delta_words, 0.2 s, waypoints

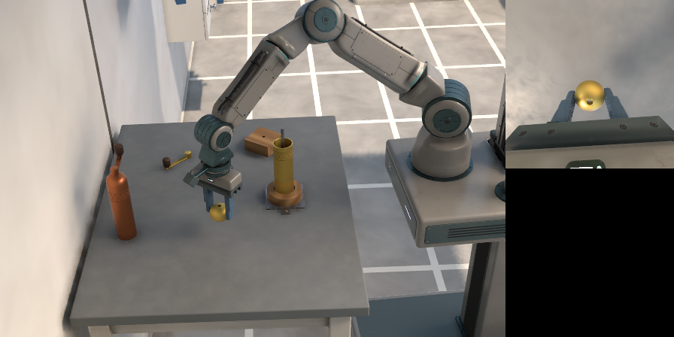R -136 1102 1374, -2 100 1, -83 -2 55, 48. Base. Camera 1175, -3 58 81, 100 5 0

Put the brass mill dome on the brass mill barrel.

R right 51 up 73 away 42 tipright 1 close 10 B500500500
